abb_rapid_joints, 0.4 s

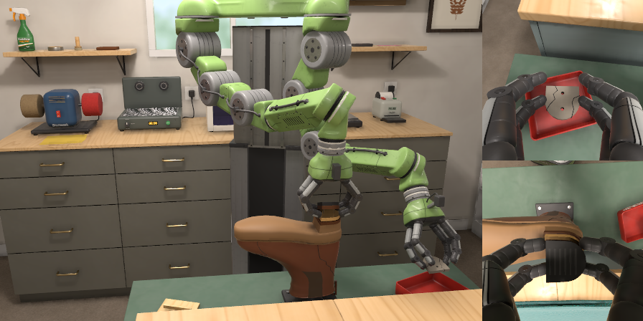R joints -46 49 17 39 130 135 68, 500 232 238, -1 -1 -100, -30 95 -1, 38, tips 18 -26 131, 18 28 131, -18 28 131, -18 -26 131. L joints 49 -31 48 82 39 -72 81, 436 494 114, 61 27 -74, 39 -92 0, 41, tips 18 28 147, 18 -29 147, -18 -30 147, -18 30 147. Torso joints 761. Base. Camera 1439 236 649, -93 -20 -29, -21 98 -1
T_ROB_R: MoveAbsJ [-45.7,49.5,17.0,39.2,129.7,134.7,68.1], vmax, fine, tool0;
T_ROB_R: g_MoveTo 38.1;
T_ROB_R: Set_thumb [18.4,-26.4,131.1];
T_ROB_R: Set_index [18.4,27.8,131.2];
T_ROB_R: Set_middle [-18.4,27.9,131.4];
T_ROB_R: Set_ring [-18.4,-26.1,130.7];
T_ROB_L: MoveAbsJ [48.8,-31.0,47.8,81.8,38.9,-71.5,80.5], vmax, fine, tool0;
T_ROB_L: g_MoveTo 41.4;
T_ROB_L: Set_thumb [18.4,28.5,146.8];
T_ROB_L: Set_index [18.4,-28.9,146.8];
T_ROB_L: Set_middle [-18.4,-30.2,146.6];
T_ROB_L: Set_ring [-18.4,30.4,146.6];
Set_torso [760.9];
Set_base [0.0,0.0,0.0];

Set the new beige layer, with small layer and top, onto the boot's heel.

T_ROB_R: MoveAbsJ [-45.7,49.6,16.7,39.2,129.9,134.5,68.3], vmax, fine, tool0;
T_ROB_R: g_MoveTo 49.9;
T_ROB_R: Set_thumb [18.4,-33.7,132.1];
T_ROB_R: Set_index [18.4,34.8,134.1];
T_ROB_R: Set_middle [-18.4,35.0,134.3];
T_ROB_R: Set_ring [-18.4,-32.8,132.5];
T_ROB_L: g_MoveTo 41.5;
T_ROB_L: Set_thumb [18.4,28.6,147.0];
T_ROB_L: Set_index [18.4,-29.1,146.9];
T_ROB_L: Set_middle [-18.4,-2.2,137.6];
T_ROB_L: Set_ring [-18.4,1.4,137.6];
